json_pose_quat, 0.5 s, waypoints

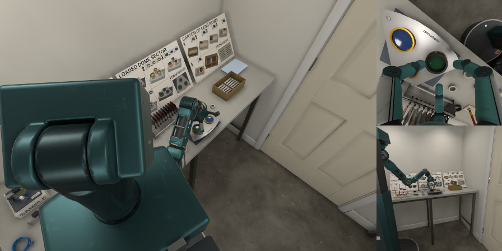R 406 -403 87, 1 0 -100, -35 94 -1, 66, tips 0 -42 152, 36 21 153, -35 20 153. Base. Camera -91 -41 965, 48 -30 -82, -51 -86 2
{"arm": {"position": [0.406, -0.403, 0.087], "rotation": [0.004, -0.179, 0.984, -0.002], "gripper": 0.066, "thumb": [0.000, -0.042, 0.152], "index": [0.036, 0.021, 0.153], "middle": [-0.035, 0.020, 0.153]}, "base": [0.000, 0.000, 0.000]}

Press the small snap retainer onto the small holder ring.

{"arm": {"position": [0.401, -0.289, 0.099], "rotation": [0.000, -0.087, 0.996, 0.000], "gripper": 0.050, "thumb": [0.000, -0.035, 0.151], "index": [0.027, 0.016, 0.152], "middle": [-0.027, 0.016, 0.152]}}
